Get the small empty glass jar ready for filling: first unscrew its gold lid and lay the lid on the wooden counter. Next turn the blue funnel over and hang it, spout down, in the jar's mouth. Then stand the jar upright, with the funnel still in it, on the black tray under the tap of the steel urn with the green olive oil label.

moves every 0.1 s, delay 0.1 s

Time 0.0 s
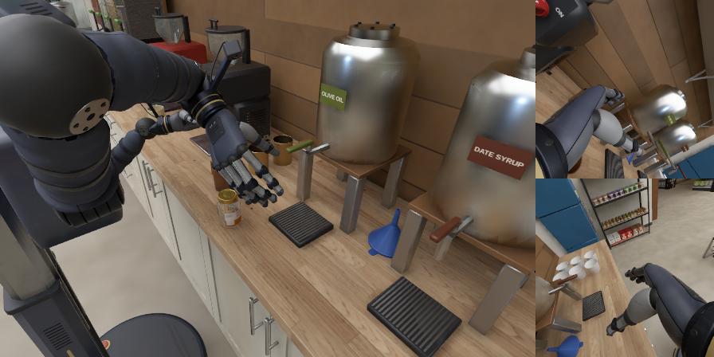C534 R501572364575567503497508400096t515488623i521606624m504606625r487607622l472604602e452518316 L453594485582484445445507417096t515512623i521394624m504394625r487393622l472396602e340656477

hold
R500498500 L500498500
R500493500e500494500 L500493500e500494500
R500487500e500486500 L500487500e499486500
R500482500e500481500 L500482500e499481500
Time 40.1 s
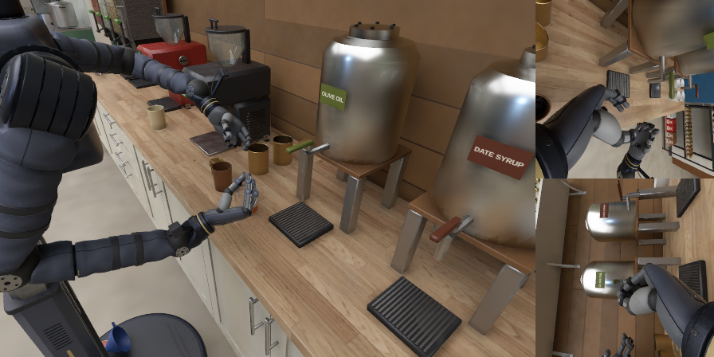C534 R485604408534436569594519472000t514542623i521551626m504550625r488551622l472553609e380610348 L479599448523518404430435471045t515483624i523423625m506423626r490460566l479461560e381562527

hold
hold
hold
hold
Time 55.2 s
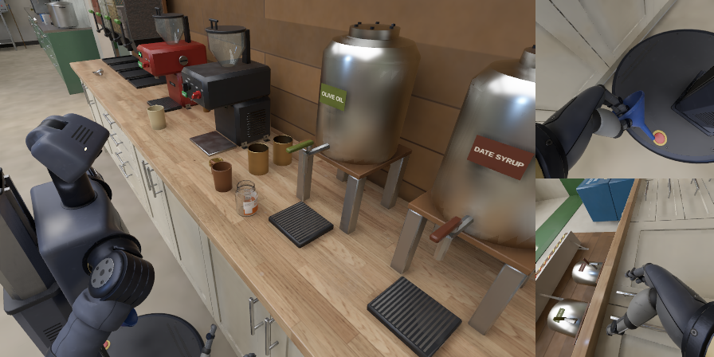C534 R474694355549431554577506437096t515488623i521605625m504607625r487607622l472603603e377688309 L347780440479595477406474478000t515461624i522448625m506449625r490457556l478458551e322687513

L506486537503503480500
L506487537503503481500e490473510
L506487536502504482500
L507488534501504483500
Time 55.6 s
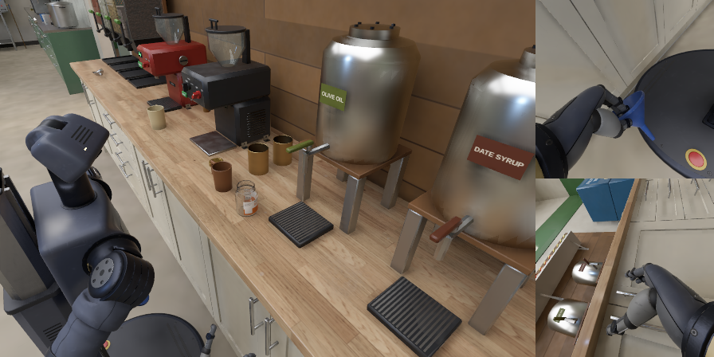C534 R474694355549431554577506437096t515488623i521605625m504607625r487607622l472603603e377688309 L351774456506598481402503483000t515461624i522448625m506449625r490457556l478458551e315673518

L505491525501504487500
L503494516500503491500
L501497508
hold
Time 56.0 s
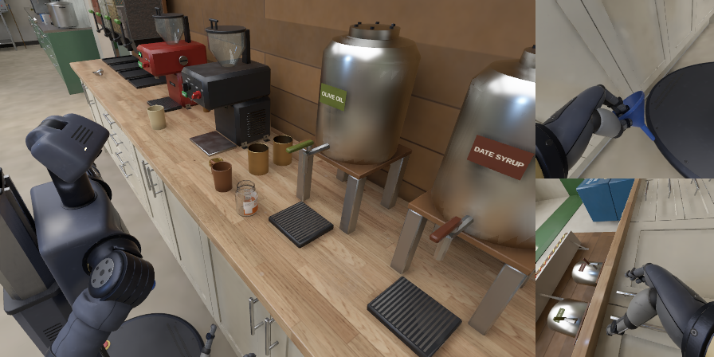C534 R474694355549431554577506437096t515488623i521605625m504607625r487607622l472603603e377688309 L353770466522596480403520488000t515461624i522448625m506449625r490457556l478458551e313666520

hold
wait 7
R500499500
R500497500e500497500 L500497500e501498500
R500494500e500494501 L500494500e501495500
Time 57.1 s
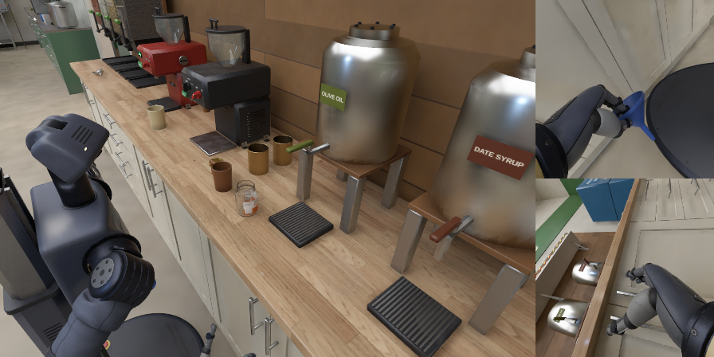C534 R474694355549431554577506437096t515488623i521605625m504607625r487607622l472604603e377688309 L353770466522596480403520488000t515461624i522448625m506449625r490457556l478458551e313666520

R500491500e501491501 L501491500e501492500
R500488500e501488500 L500488500e500488500
R500485500e501485500 L500484500e500485500
R500482500e500482500 L500481500e500482500
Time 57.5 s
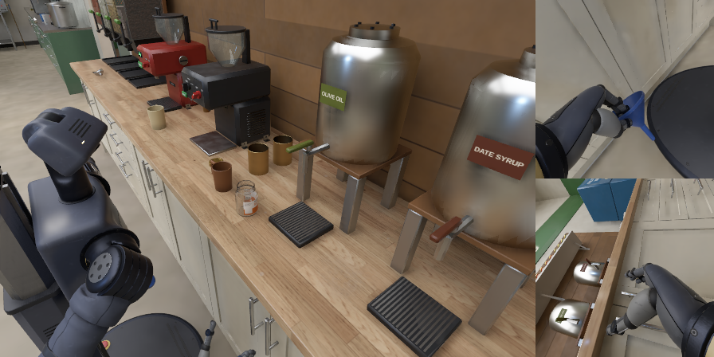C534 R474689355549431554577506437096t515488623i521605625m504607625r487607622l472604603e377684309 L353765466522596480403520488000t515461624i522448625m506449625r490457556l478458551e313662520

R500479500e500480500 L500479500e499480500
R500476499e499478499 L500476500e498477500
R500476499e499478499 L500476500e498477500
R500479500e500480500 L500479500e500480500
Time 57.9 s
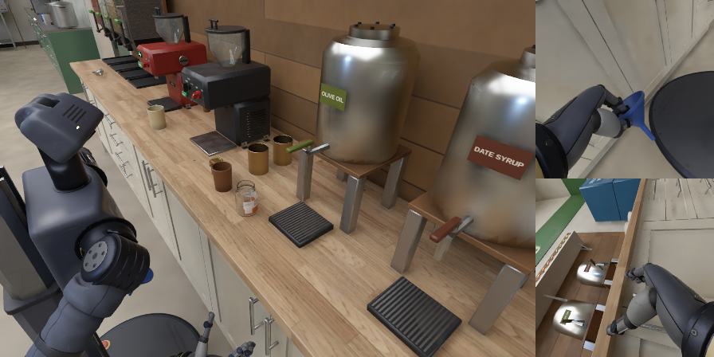C534 R474679355549431554577506437096t515488623i521605625m504607625r487607622l472604603e377675309 L353756466522596480403520488000t515461624i522448625m506449625r490457556l478458551e313652520

R500480500e500481501 L500480500e500481500
R500480500e500481501 L500480500e500481500
R500482500e501481501 L500481500e500482499
R500480500e501480500 L500480500e500480499
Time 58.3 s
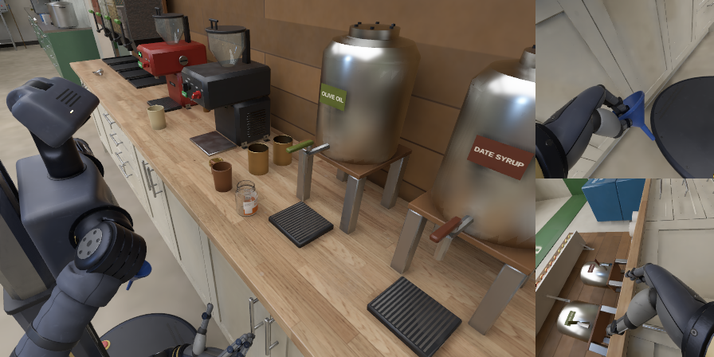C534 R474670355549431554577506437096t515488623i521605625m504607625r487607622l472604603e376666309 L353747466522596480403520488000t515461624i522448625m506449625r490457556l478458551e313643520

R500480500e501480500 L500480500e500481500
R500480500e500480500 L500480500e500480500
R500481500e500481501 L500480500e500481500
R500481500e500481501 L500481500e500481500
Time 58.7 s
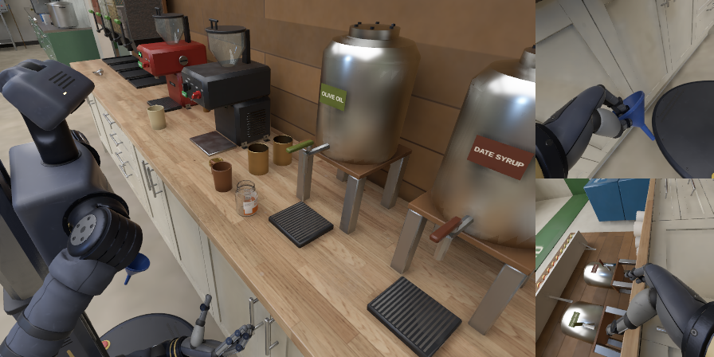C534 R474662355549431554577506437096t515488623i521605625m504607625r487607622l472604603e377657309 L353738466522596480403520488000t515461624i522448625m506449625r490457556l478458551e313635520

R500479500e500480500 L500480500t504469484i497517492m498516490e500480500
R500479500e501480500 L500479500e500480500
R500481500e501480500 L500480500e500481500
R500481500e501481500 L500481500i496514493m498517490e500481499
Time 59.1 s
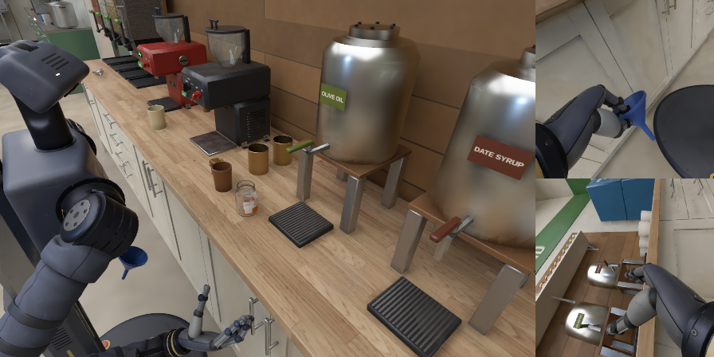C534 R474653355549431554577506437096t515488623i521605625m504607625r487607622l472604603e376648309 L353729466522596480403520488000t515461624i525449625m507449625r490457556l478458551e313626520

R500480500e500481500 L500481500e500481500
R500480500e500481500 L500480500i495512494e500481500
R500481500e500481500 L500480500i494509496e500481500
R500483500e501482501 L500482500e500482499
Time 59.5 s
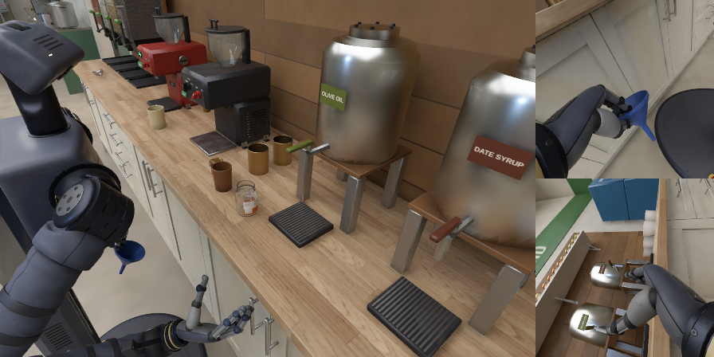C534 R474644355549431554577506437096t515488623i521605625m504607625r487607622l472604603e377640309 L353721466522596480403520488000t514462624i526450624m506448626r490457556l478458551e313617520

R500481500e500481501 L500480500t505467483i494512494e500481500
R500479500e500480500 L500479500e500480500
R500480499e500480500 L500480500t506468484i495515493e500481500
R500481499e500481500 L500481500i497517492m499516490e500482499
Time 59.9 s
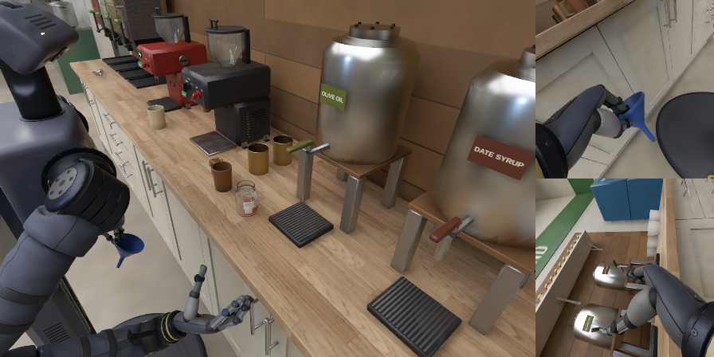C534 R474636355549431554577506437096t515488623i521605625m504607625r487607622l472604603e377631309 L353712466522596480403520488000t514461624i522447625m506450625r490457556l478458551e313608520

R500481500e500481500 L500481500t505469484i499519491e500482500
R500481500e500481500 L500481500e500482500
R500481500e501481500 L500481500e500482500
R500482500e501481501 L500482500e500482499
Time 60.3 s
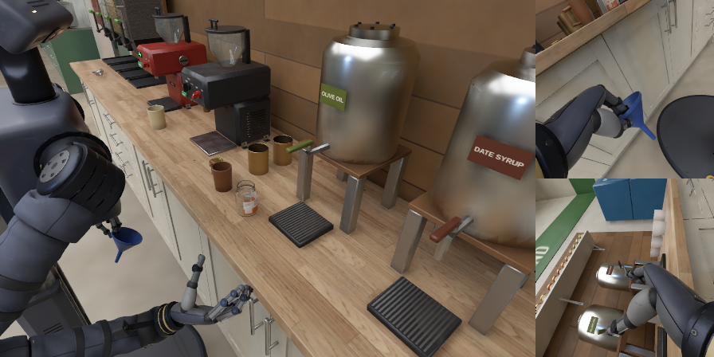C534 R474627355549431554577506437096t515488623i521605625m504607625r487607622l472604603e376623309 L353704466522596480403520488000t516461624i521447625m506451625r490457556l478458551e313600520

R500481500e501480501 L500481500e500481499
R500479500e500480501 L500479500e500480500
R500479500e500480500 L501479500e500480500
R500480500e500480500 L501480500t502469484i498518491m499514491e500481500
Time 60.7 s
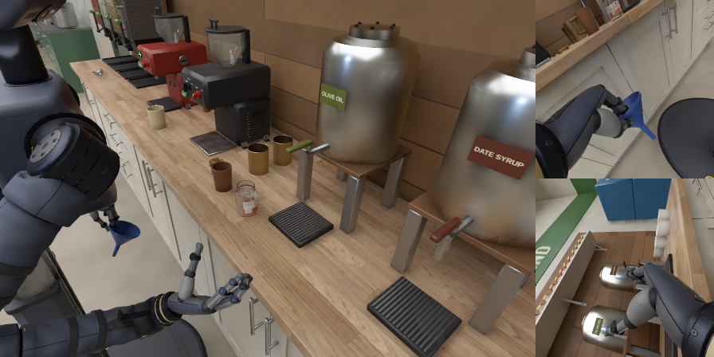C534 R474619355549431554577506437096t515488623i521605625m504607625r487607622l472604603e377614309 L353695466522596480403520488000t516461624i521447625m506451625r490457556l478458551e313592520

R500480500e500480500 L500479500e500480500
R500481500e501481500 L500480500e500481500
R500481500e501481500 L500481500t502468484i496514494e500481500
R500481500e500481500 L500481500i495512495e500482499
